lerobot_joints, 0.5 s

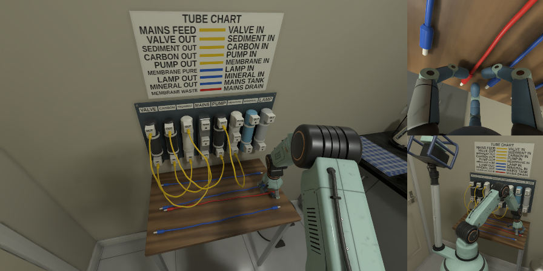R joints 20 45 94 -13 28 -12, 498 -232 811, 5 -18 -98, 100 6 4, 26, tips 0 -21 133, 18 10 133, -18 11 133. Torso joints 281. Base. Head -8 36. Camera 59 198 1547, 80 -11 -59, -14 -99 0
{"j1.pos": 20.0, "j2.pos": 45.4, "j3.pos": 93.9, "j4.pos": -12.8, "j5.pos": 28.1, "j6.pos": -12.0, "grip.pos": 18, "thumb_x.pos": 0.0, "thumb_y.pos": -21.1, "thumb_z.pos": 132.7, "index_x.pos": 18.3, "index_y.pos": 10.4, "index_z.pos": 133.0, "middle_x.pos": -17.7, "middle_y.pos": 10.6, "middle_z.pos": 132.7, "t1.pos": 280.8, "forward.pos": 0.0, "left.pos": 0.0, "turn_left.pos": 0.0, "pan.pos": -8.1, "tilt.pos": 36.0}

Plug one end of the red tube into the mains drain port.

{"j1.pos": 19.9, "j2.pos": 46.6, "j3.pos": 93.7, "j4.pos": -13.3, "j5.pos": 27.1, "j6.pos": -10.8, "grip.pos": 18, "thumb_x.pos": 0.0, "thumb_y.pos": -21.9, "thumb_z.pos": 132.2, "index_x.pos": 18.2, "index_y.pos": 10.3, "index_z.pos": 133.1, "middle_x.pos": -17.6, "middle_y.pos": 10.2, "middle_z.pos": 132.3, "t1.pos": 280.8, "forward.pos": 0.0, "left.pos": 0.0, "turn_left.pos": 0.0, "pan.pos": -8.0, "tilt.pos": 36.0}
